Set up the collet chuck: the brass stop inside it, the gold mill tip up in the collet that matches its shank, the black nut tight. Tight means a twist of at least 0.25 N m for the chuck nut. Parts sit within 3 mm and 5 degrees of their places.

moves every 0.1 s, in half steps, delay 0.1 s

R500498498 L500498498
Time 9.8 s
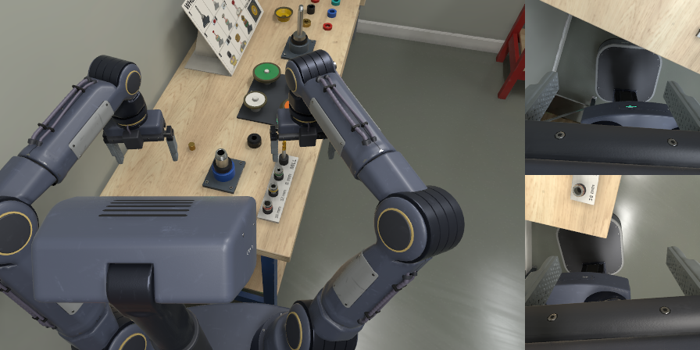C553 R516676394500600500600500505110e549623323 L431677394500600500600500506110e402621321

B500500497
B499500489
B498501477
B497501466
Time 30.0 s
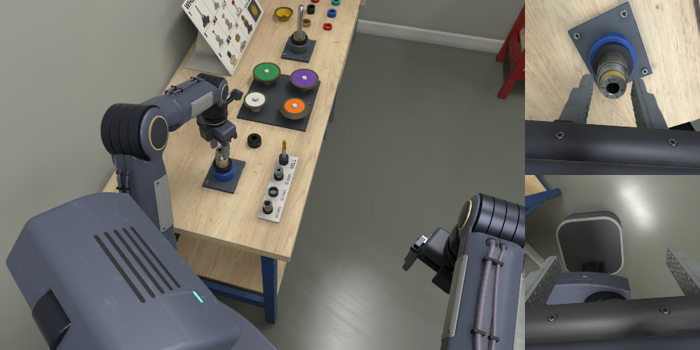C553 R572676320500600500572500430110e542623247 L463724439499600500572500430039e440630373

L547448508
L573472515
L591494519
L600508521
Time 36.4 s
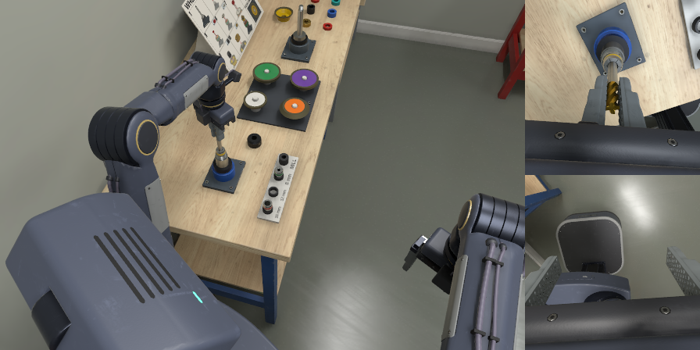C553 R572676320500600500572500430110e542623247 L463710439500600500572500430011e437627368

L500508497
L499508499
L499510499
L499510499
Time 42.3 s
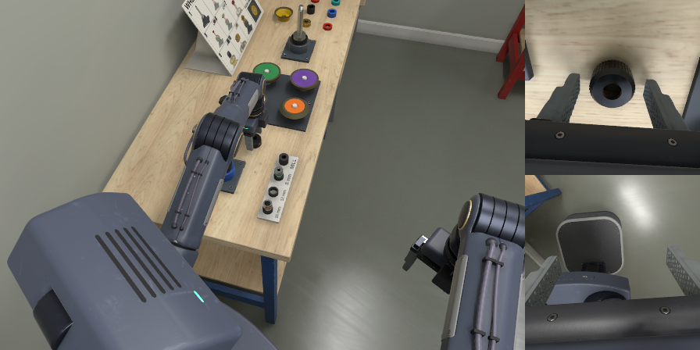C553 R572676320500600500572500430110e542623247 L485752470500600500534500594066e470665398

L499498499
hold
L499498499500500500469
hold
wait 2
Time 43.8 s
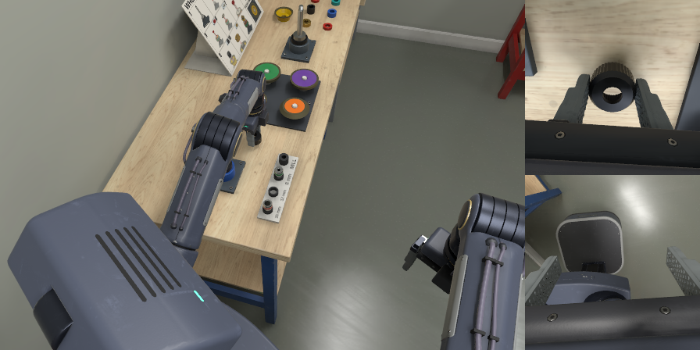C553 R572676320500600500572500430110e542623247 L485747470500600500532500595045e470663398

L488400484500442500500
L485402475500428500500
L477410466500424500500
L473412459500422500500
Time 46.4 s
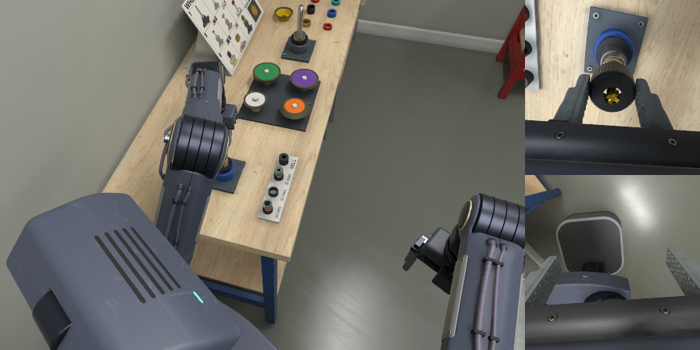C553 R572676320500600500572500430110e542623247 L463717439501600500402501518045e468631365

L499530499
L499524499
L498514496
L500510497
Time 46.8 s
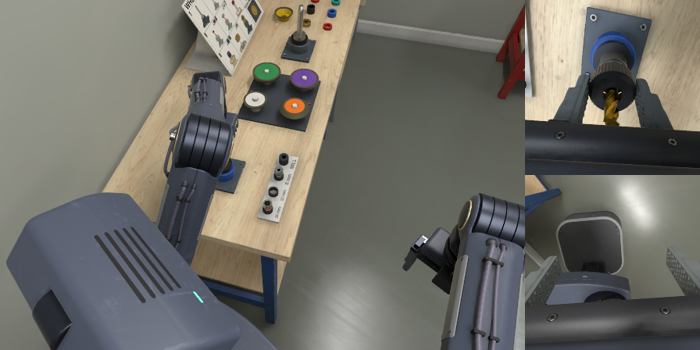C553 R572676320500600500572500430110e542623247 L463723439501600500402501518045e470633367

L500506497
L499506499
L499504499
L500504497500500500500
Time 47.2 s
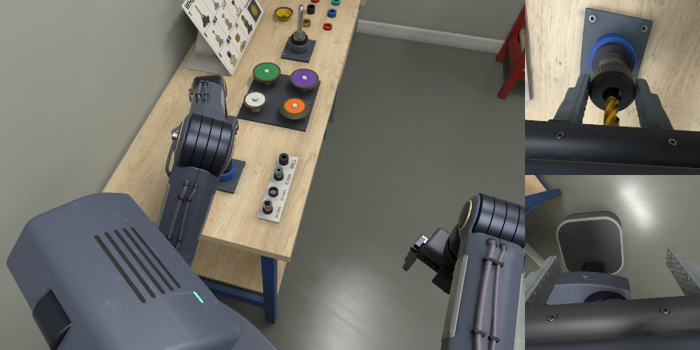C553 R572676320500600500572500430110e542623247 L463726438500600500402500519046e470633368

hold
hold
L499504499500530500500
L499504499500564500500
L499504499500596500500
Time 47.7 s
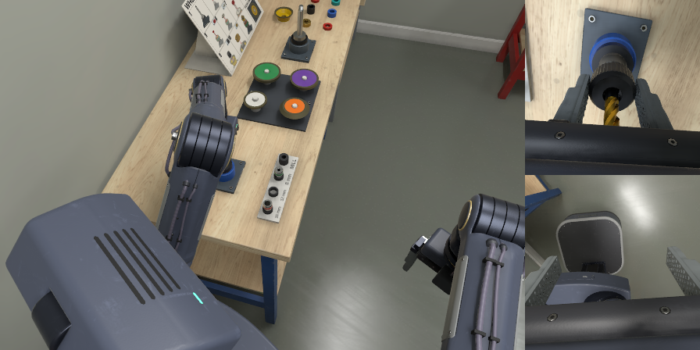C553 R572676320500600500572500430110e542623248 L463726438500600500403500525046e470633368

L499504499500614500500
L499504499500624500500
L499504499500628500500
L499504499500630500500
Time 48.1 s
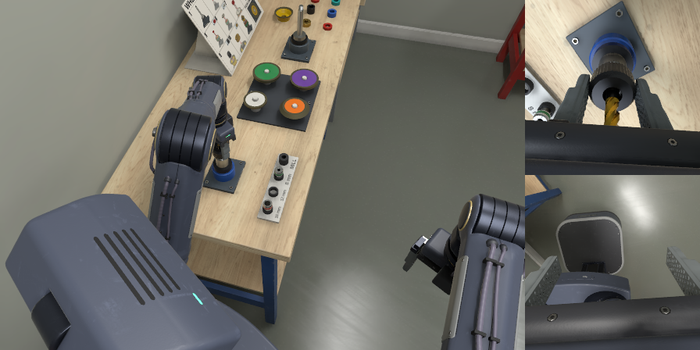C553 R572676320500600500572500430110e542623248 L463726438500600500446500584046e461631369

L499504499500628500500
L500504500500628500500
L500504500500630500500
L500504500500628500500
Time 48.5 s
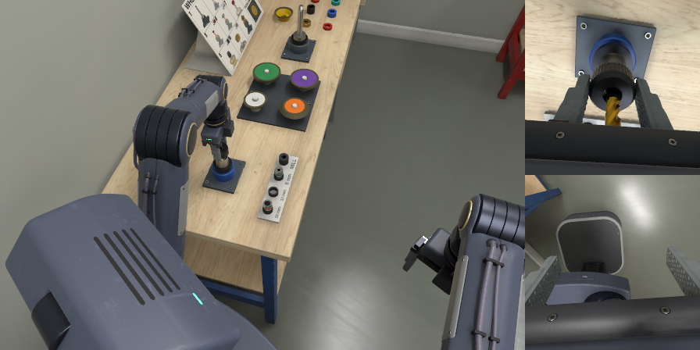C553 R572676320500600500572500430110e542623248 L463726439500600500533500595046e453630370

L500504500499630499500
L500504500499630499500
L500504500500626500500
L501504499501628499500
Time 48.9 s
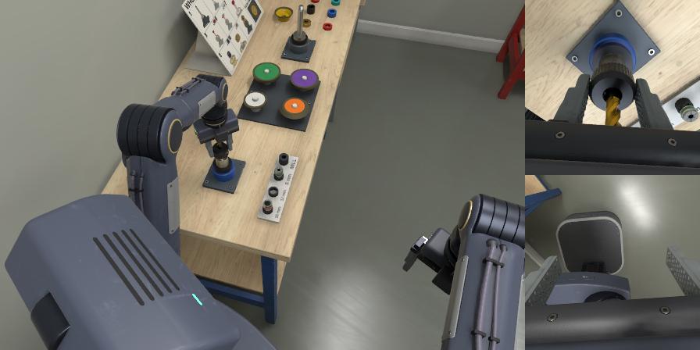C553 R572676320500600500572500430110e542623248 L463726439500600500594500533046e447630372

L501504499501630499500
L501504499500628500500
L501504499500630500500
L501504499500630500500
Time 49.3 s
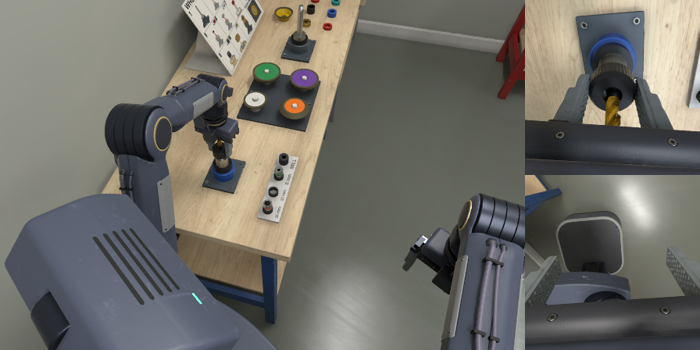C553 R572676320500600500572500430110e542623248 L463726439500600500585500448046e442630373

L501504499499628499500
L500504497499628499500
L500504497500630500500
L500504497500628500500
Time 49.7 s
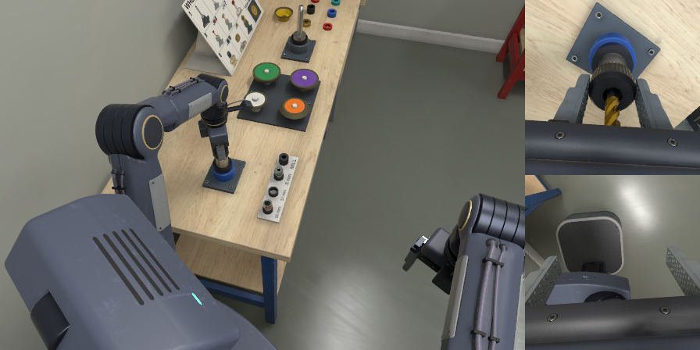C553 R572676320500600500572500430110e542623248 L463726439500600500511500401046e437631374

L500504497499630499500
L500504497499628499500
L500504497500630500500
L500504497500628500500
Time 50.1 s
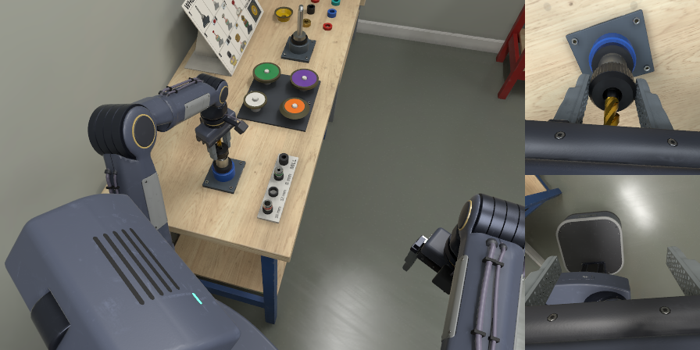C553 R572676320500600500572500430110e542623248 L463726438500600500429500429046e434632375

L500504497500624500500
L499504499500612500500
L499504499500586500510
L499504499500550500507
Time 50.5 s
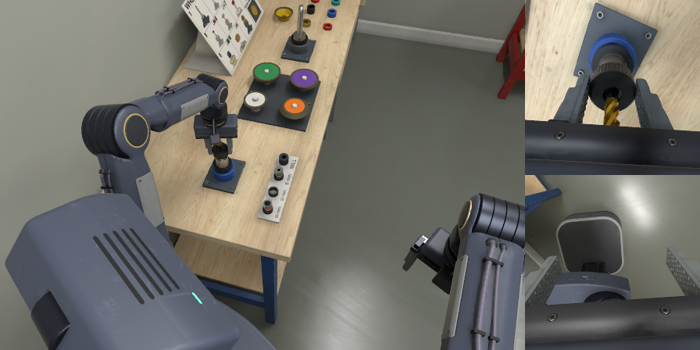C553 R572676320500600500572500430110e542623248 L463726438500600500400500506045e431633376

hold
L500504497500504500500
L500498497
hold
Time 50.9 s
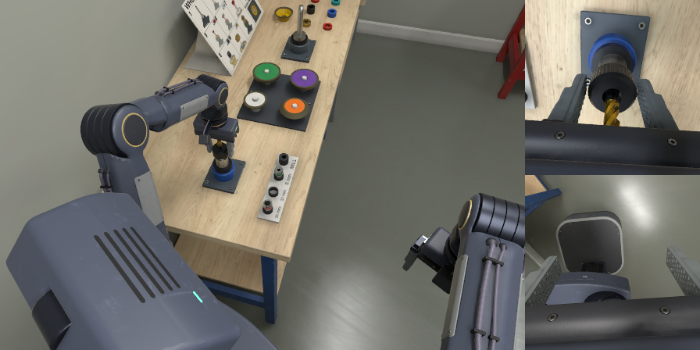C553 R572676320500600500572500430110e542623248 L463727439500600500404500528053e430633376

hold
hold
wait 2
L499498499500468500500
L499498499500432500500
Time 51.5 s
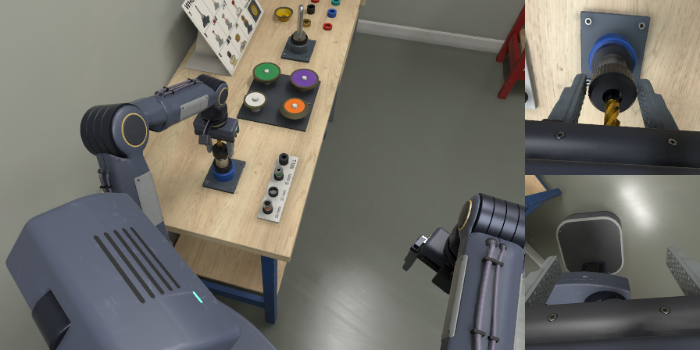C553 R572676320500600500572500430110e542623247 L463727438500600500404500528052e430633376

L500498497500400500500
L500498497500384500500
L500498497500378500500
L499498499500374500500
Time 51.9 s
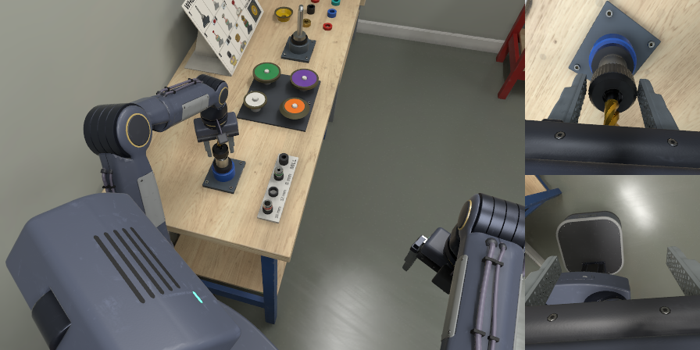C553 R572676320500600500572500430110e542623247 L463727438500600500406500467053e432632375

L500498497500374500500
L500498497500376500500e524494495
L500498497500376500500
L499498499500374500500
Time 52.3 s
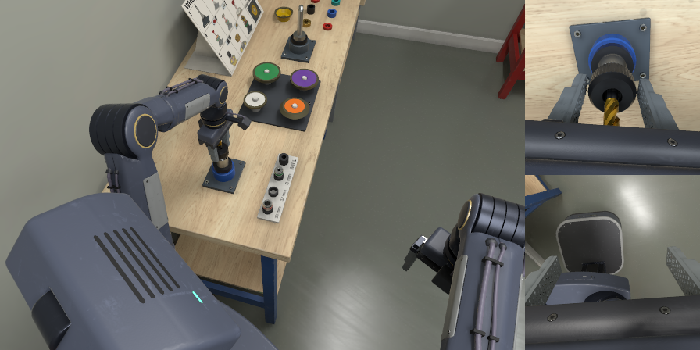C553 R572676320500600500572500430110e542623247 L463727438500600500466500406053e435631374

L499498499500374500500
L499498499500376500500
L500498497500376500500
L500498497499374501500
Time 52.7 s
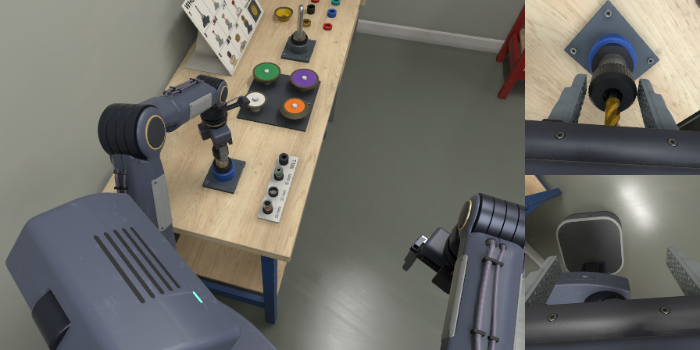C553 R572676320500600500572500430110e542623247 L463726439500600500552500415053e439630373

L500498497500376500500
L499498499500376500500
L499498499500376500500
L500498497500376500500
